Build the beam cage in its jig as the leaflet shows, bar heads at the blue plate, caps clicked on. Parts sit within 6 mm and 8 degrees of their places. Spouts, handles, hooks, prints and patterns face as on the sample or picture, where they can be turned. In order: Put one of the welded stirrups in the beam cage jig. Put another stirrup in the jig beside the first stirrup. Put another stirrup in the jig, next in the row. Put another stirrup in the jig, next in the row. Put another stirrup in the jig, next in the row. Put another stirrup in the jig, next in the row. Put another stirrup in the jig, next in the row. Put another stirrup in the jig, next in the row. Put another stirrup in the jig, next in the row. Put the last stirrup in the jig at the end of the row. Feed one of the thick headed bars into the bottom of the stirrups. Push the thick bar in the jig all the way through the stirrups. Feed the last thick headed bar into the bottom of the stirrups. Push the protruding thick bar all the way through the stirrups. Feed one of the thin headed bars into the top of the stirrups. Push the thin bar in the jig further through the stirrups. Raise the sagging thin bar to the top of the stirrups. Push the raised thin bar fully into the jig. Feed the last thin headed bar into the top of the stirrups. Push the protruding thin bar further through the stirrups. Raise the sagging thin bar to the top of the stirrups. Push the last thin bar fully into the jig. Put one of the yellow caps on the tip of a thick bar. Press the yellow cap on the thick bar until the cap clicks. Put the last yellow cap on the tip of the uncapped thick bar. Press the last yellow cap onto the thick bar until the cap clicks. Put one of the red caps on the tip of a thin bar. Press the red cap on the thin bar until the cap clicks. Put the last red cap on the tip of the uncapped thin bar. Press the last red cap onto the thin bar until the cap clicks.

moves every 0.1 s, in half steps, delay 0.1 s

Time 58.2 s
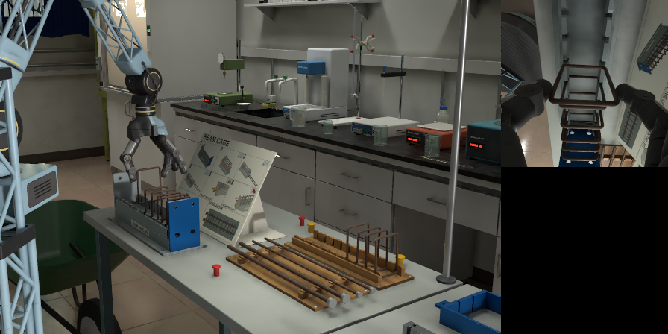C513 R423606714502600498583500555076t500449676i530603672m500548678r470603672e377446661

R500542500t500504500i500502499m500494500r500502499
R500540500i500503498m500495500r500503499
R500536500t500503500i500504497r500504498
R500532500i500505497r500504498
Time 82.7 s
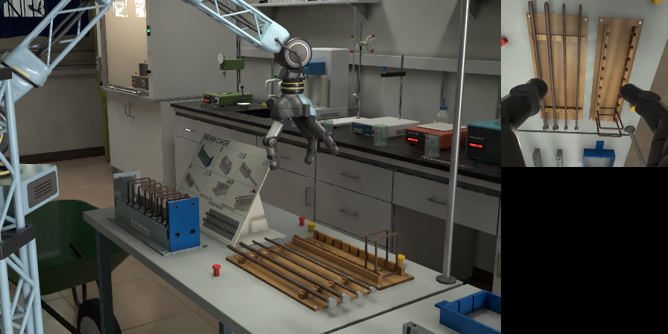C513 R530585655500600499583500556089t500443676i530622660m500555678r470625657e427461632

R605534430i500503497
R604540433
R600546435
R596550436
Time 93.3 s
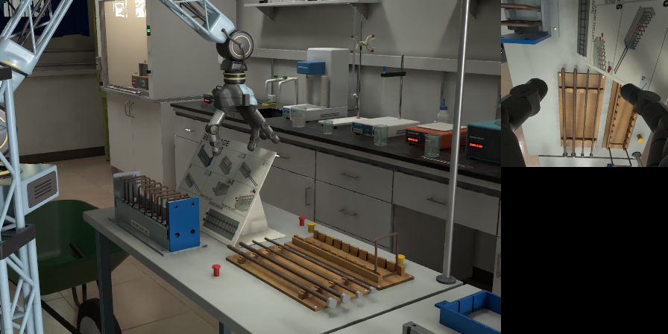C513 R492580680499600501583500556089t500443676i530622659m500555678r470622660e405447636

R607512426
R605516426
R605518426e568544474
R603520427e570550471
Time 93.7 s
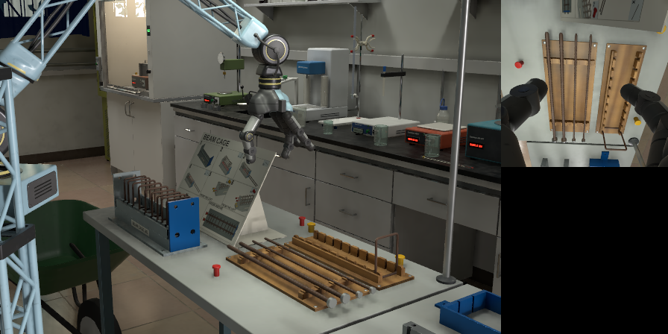C513 R518583662499600501583501556089t500443676i530622659m500555678r470622660e424458632

R605522426e570554473
R603528429e571560475
R603530429e570568473
R601534429e570576471
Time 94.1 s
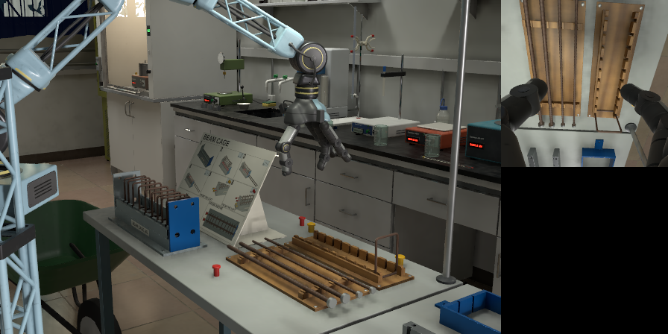C513 R538587648499600501583501556089t500443676i530622659m500555678r470622660e436468627

R601538429e569584467
R598542432
R594546434
R583546442499500496500
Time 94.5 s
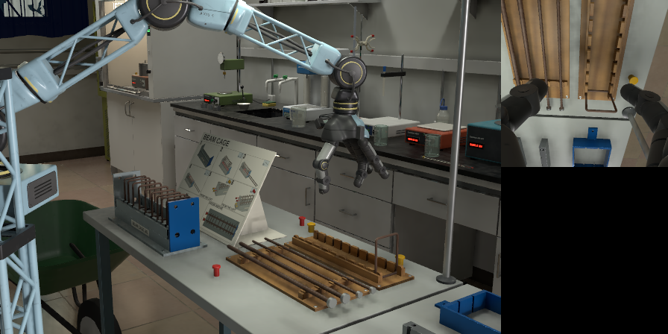C513 R560595632498600501583501556089t500443676i530622659m500555678r470622660e452487620

R572548450
R565550456
R556558464
R545566470
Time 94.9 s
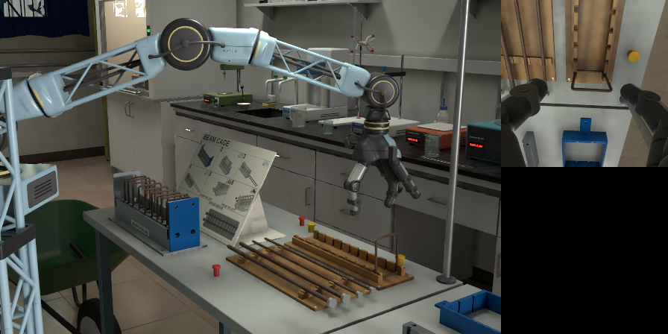C513 R578607619499600500583501556089t500443676i530622659m500555678r470622660e466516613

R529568483
R513566492
R504558499
R500546502
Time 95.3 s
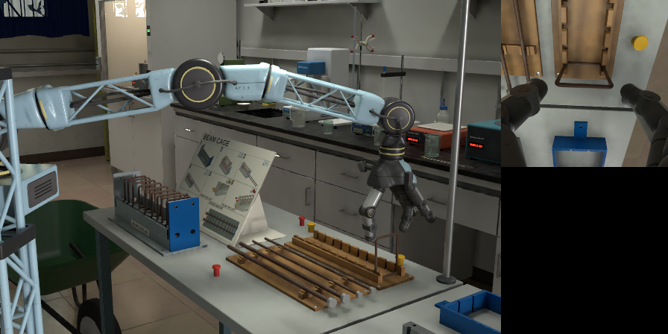C513 R583622616499600500583500556089t500443676i530622659m500555678r470622660e470531611

R500528502
R500510500
R498500500
hold
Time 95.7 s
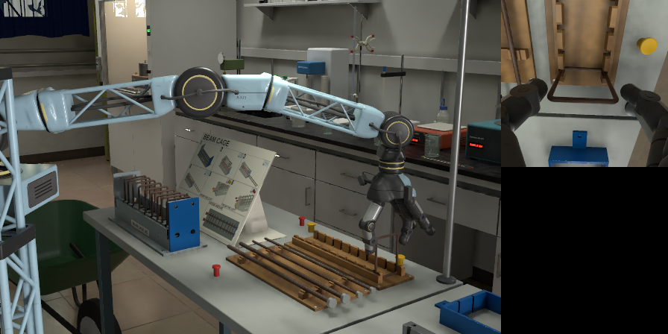C513 R583627616500600500583500556089t500443676i530622659m500555678r470622660e470533611

Rt500501500i500503498m500499500r500503497
Rt500504500m500496500
Rt500507500m500493500
Rt500510500m500490500
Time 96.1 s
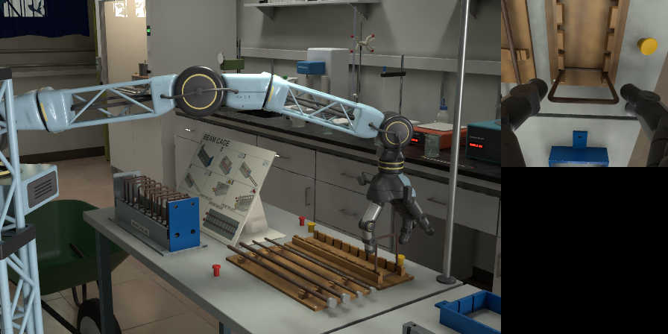C513 R583627616500600500583500556088t500443676i530623658m500554678r470621660e470533611

Rt500511500m500489500
Rt500501500m500498500
Rt500502499i500495505m500494499r500501499
Ri500493506m500493499r500497502
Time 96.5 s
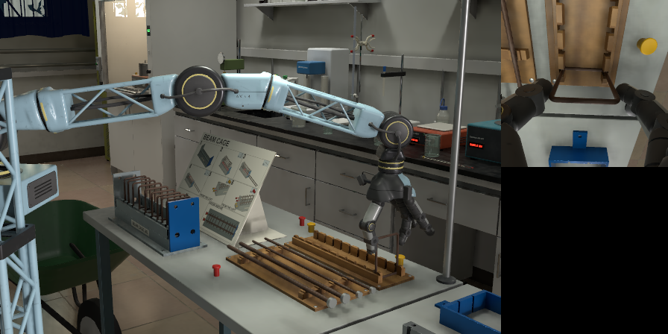C513 R583627616500600500583500556077t500449676i530624657m500549679r470621661e470533611

R500498500t500505499i500493506m500492499r500495504
R500480500i500492506r500496503
R498456500i500492506r500499501
R489424504i500492506
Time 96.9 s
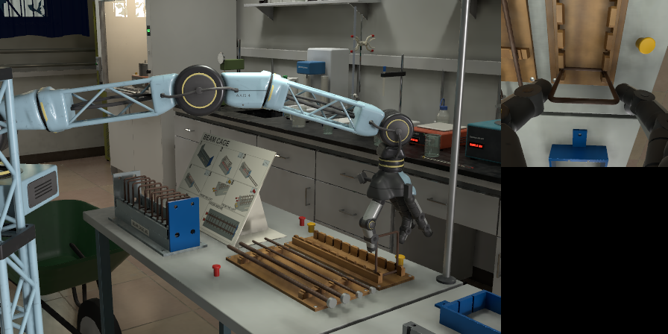C513 R584625616500600500583500556076t500449676i530616664m500548678r470612667e470532611

R477402508i500492505r500501499
R462406515
R449426521
R444440526i500496502r500498502
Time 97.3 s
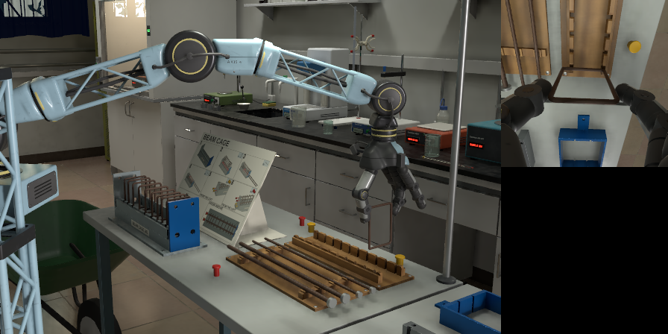C513 R576605619500600500583499556076t500449676i530606670m500548678r470612667e463507614

R437442532i500496502r500496502e452402529
R426442540
R414442552500500502500
R405444560r500495503
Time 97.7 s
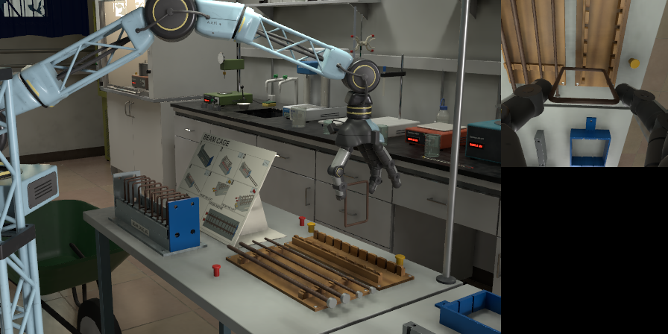C513 R563594626501600500583499556076t500449676i530603672m500548678r470608669e454490618

R400448565
R397454571
R395460574501500504500
R396464576
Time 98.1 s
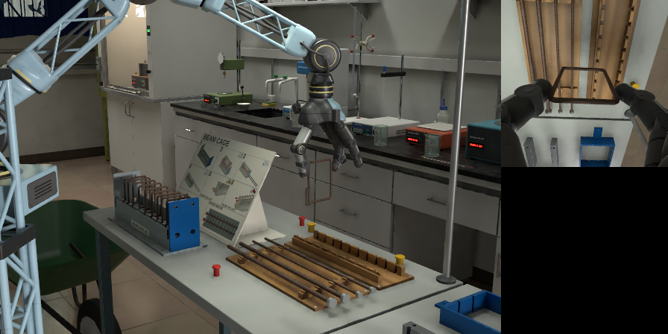C513 R541583641501600501583499556076t500449676i530603672m500548678r470604672e437469624

R398468575
R396472577
R396476579
R396478579
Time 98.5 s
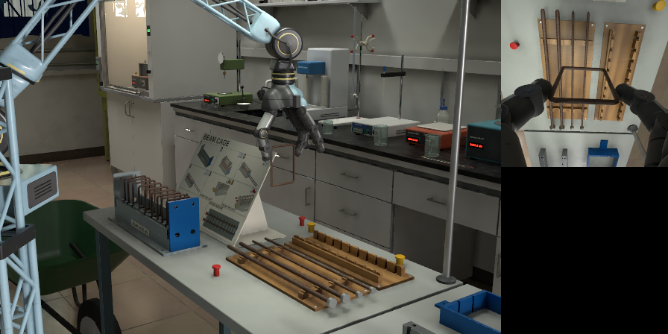C513 R518577657500600501583499556076t500449676i530603672m500548678r470604672e420455630

R396482579
R397484581
R397486581
R397490581503500504500
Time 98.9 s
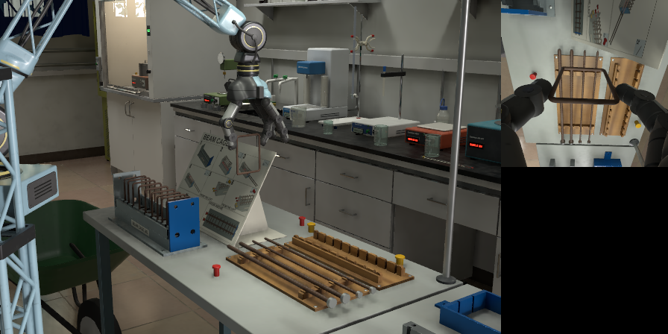C513 R496573675500600501583500555076t500449676i530603672m500548678r470604672e405446634

R397492581
R397494581500500502500
R397496581
R397498581
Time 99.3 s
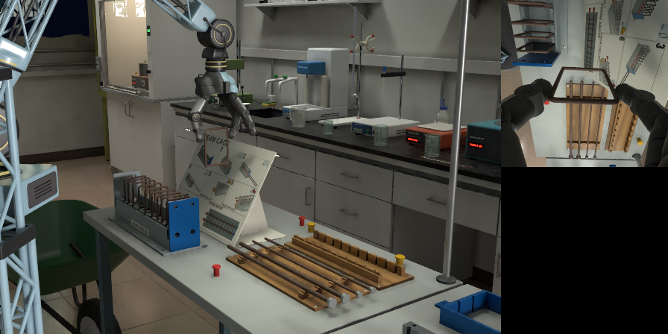C513 R470572695499600502583500555076t500449676i530603672m500548678r470604672e390440637

R399500583
R397502583
R397506583502500502500
R397508581
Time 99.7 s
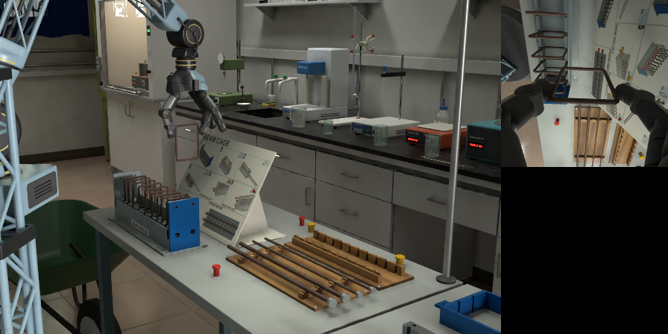C513 R450572710499600502583500555076t500449676i530603672m500548678r470604672e383439640

R399510581
R397516581e483504527
R398522579
R400530575
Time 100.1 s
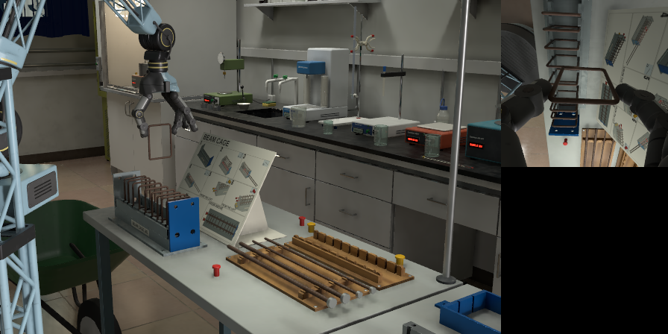C513 R428575728499600502583500555076t500449676i530603672m500548678r470604672e377439646

R401544571502500502500
R409564561
R428584543
R457598522
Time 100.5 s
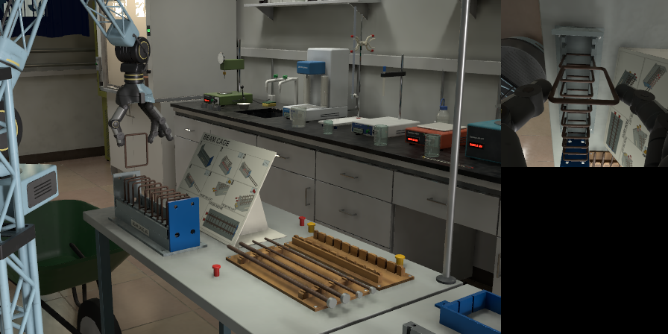C513 R407587742499600503583500555076t500449676i530603672m500548678r470604672e373443656

R483594505502500502500
R498572498
R502544498
R500520498
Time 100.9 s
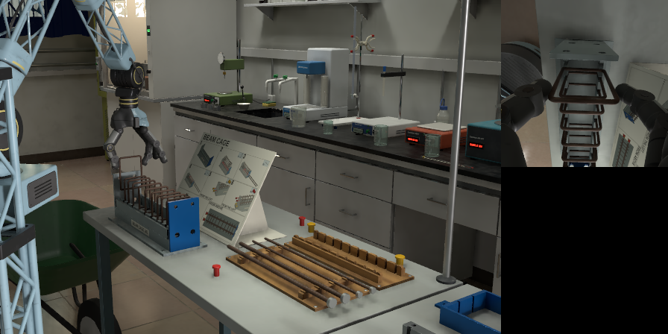C513 R403605744498600503583500555076t500449676i530603672m500548678r470603672e375450668

R500504498
hold
hold
R500516500500498500500
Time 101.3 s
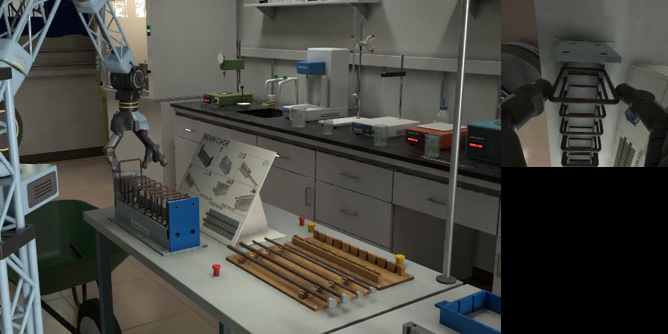C513 R403606744498600504584500555076t500449676i530603672m500548678r470603672e376451669

R502534498t500504500i500501499m500494499r500501499
R502542498i500503499r500502498
R500540500500500498500i500504498m500495499r500504498
R500536500t500503500i500505497r500504497
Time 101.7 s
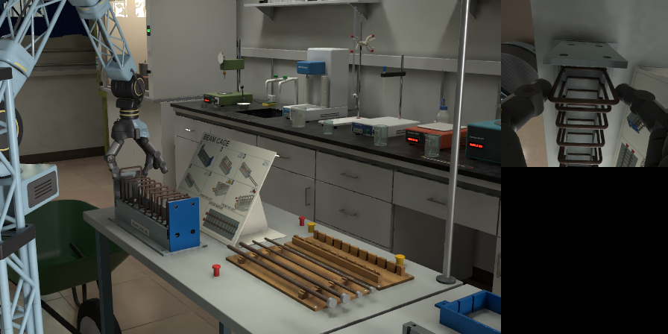C513 R403614744498600503583499556076t500449676i530606671m500548678r470605671e378455673

R500532500i500504498r500504498
R502518500i500504498r500503498
R500506500i500503498m500496500r500503498
Rr500502498
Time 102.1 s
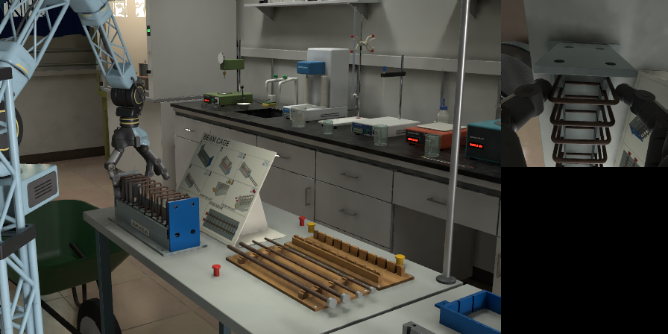C513 R403619744499600503583499556076t500448676i530610668m500548678r470610668e379457676

Ri500502499r500502499
Rt500502500i500501499m500497500
R500500498t500501500i500499500m500499500r500500501
R500500498502500502500t500499500i500498501m500500499r500498501
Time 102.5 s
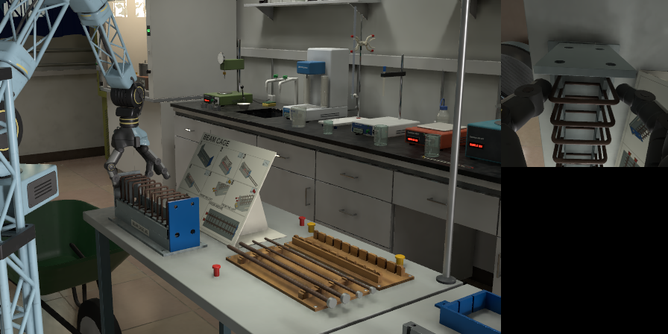C513 R403619744499600503583499556077t500448676i530611668m500549678r470612667e379457676

Rm500501500
R500498500t500498500
R498488500m500501500
R498474500498500498500t500496500m500503500
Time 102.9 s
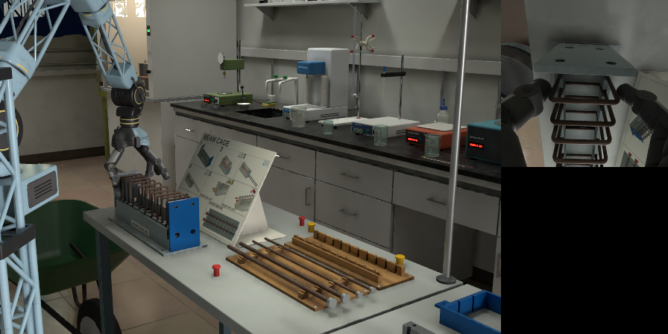C513 R403619744498600504583499556080t500447676i530610668m500550678r470610668e379457675

R500460500t500495500i500504497m500505500r500505497
R500456500i500509493m500505500r500510493
R502462500i500511492r500511492
R502472500i500509493r500509493
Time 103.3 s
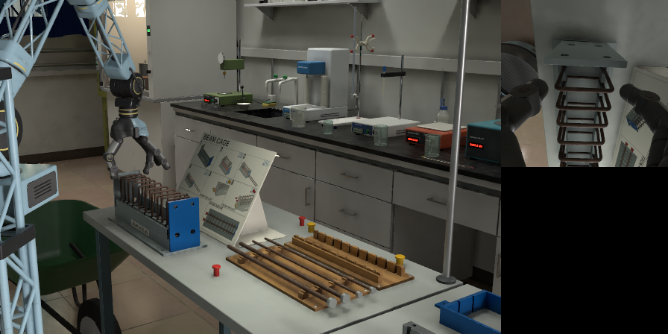C513 R403609744499600504583499556089t500443676i530618663m500555678r470618663e376452671

R500486500i500506495r500506495
Rr500504497
R500500500i500504496
hold
R500496500t500502500i500504496m500498500
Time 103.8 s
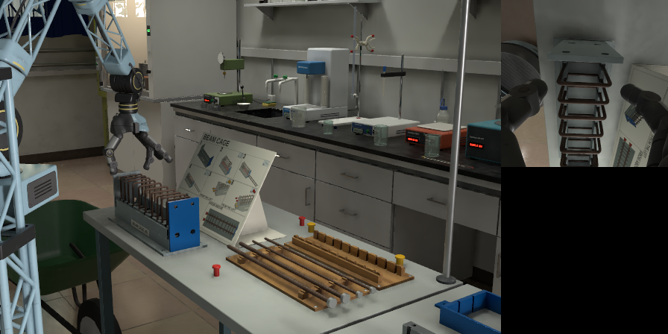C513 R403608744499600503583499556089t500443676i530621660m500555678r470624657e376451670

R503482495500504502500t500505500m500494500
R508466490502512502500t500509500m500491500
R521456472502524502500t500511500m500489500
R536456453503536504500t500512500i500504496m500489500
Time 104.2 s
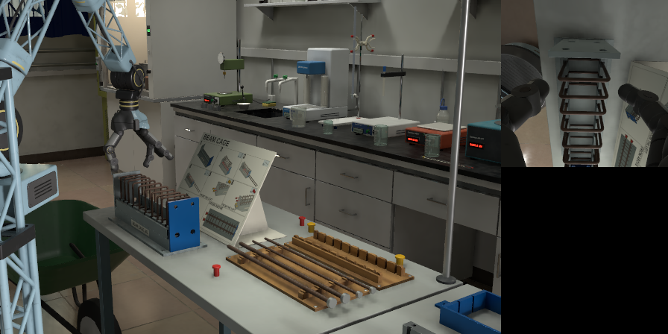C513 R405603742498600505586499550078t500448676i530621661m500549678r470624657e375448665

R557466431505548505500t500512500m500488500
R574478414505554507500t500512500m500488500
R578490403505558507500t500512500m500488500
R582498400503560508500t500512500m500488500
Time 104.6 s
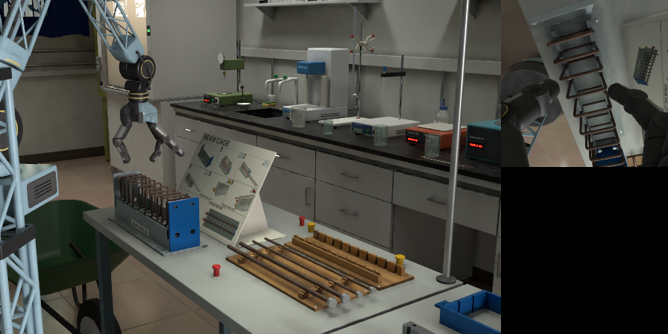C513 R416596729497600509598501521055t500459676i530620661m500537678r470624657e376443655

R582504400504560509500t500512500m500488500
R584510400504560511500t500512500m500490500
R586514399504562511500t500503499i500503497m500496499r500499501
R584516400504560511500t500501500i500505496m500499500r500500499
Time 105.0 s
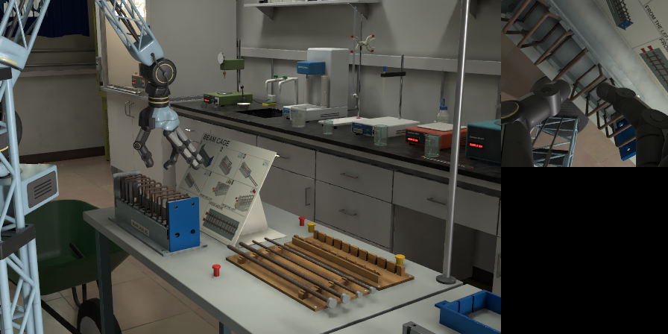C513 R436597704494599515595510470025t500474676i530620661m500522678r470624657e384441644

R582516400502560512500t500502500m500498500
R582516400502560512500t500502500m500498500e550508471
R582514402502558514500t500503499i500501499m500497499r500500499
R582514400503558516500t500502500i500502498m500499500r500505496
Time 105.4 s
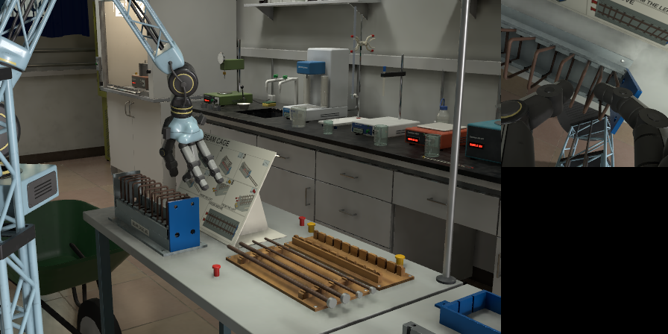C513 R452600686493598520574518435022t500475676i530622659m500521678r470620661e392442639

R582514402503558516500m500498500r500505496
R582516402501558516500t500501500i500501499m500498500r500503497
R584516400501560516500t500501500i500503497m500500501r500504496
R584518400501560518500i500505496
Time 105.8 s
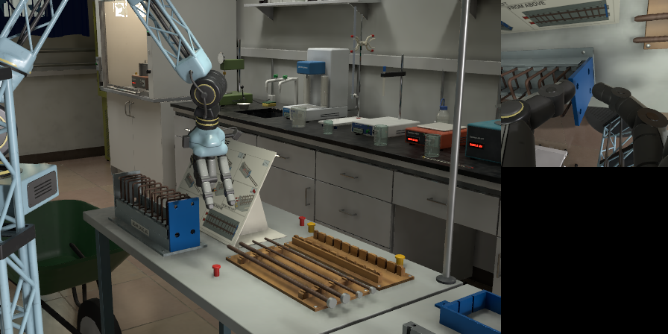C513 R470604664491596525536527411019t500477676i530621660m500519678r470622659e404446635

R582520400501558518500
R582524402501556518500i500504496r500501499
R582526404502558520500i500501499
R582528402500558522500
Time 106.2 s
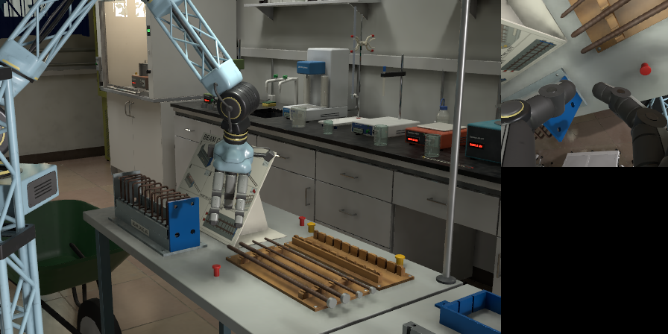C513 R488608642490595530490529405019t500477676i530625657m500520678r470625657e419454631

R580532402500556522500
R578536405500556522500
R573544410500554520500
R567548419500550520500
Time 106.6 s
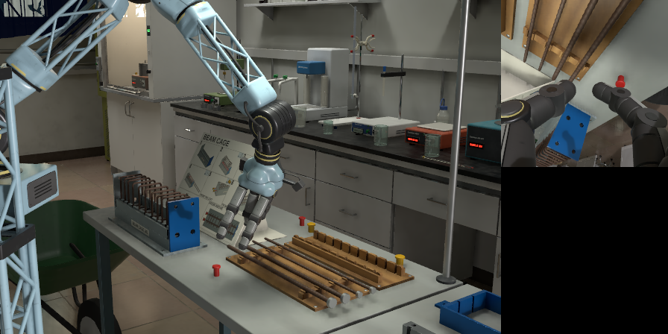C513 R507616619487592536441522422019t500477676i530625657m500520678r470625657e441473624

R552552438501544518500
R535554457500534514500
R518550478499520508500
R506542491498510502500
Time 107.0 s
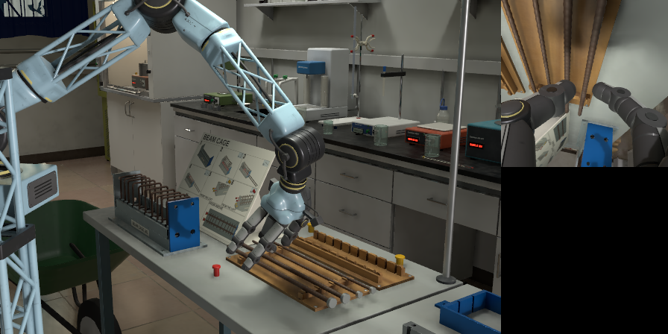C513 R518627607486591540419513443019t500477676i530625657m500520678r470625657e452487619

R500524498
R498508500
hold
hold
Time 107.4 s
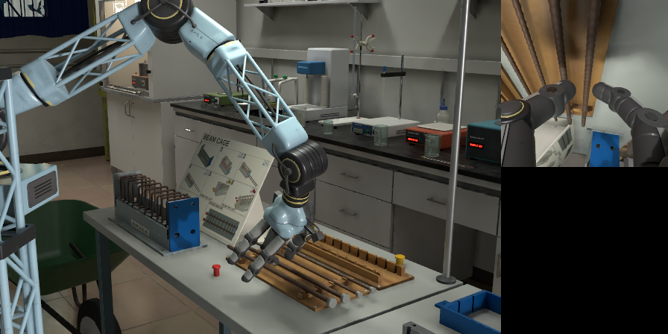C513 R518632606487591540417512445019t500477676i530625657m500520678r470625657e453489619

hold
R498516502
R498532500
R500540500
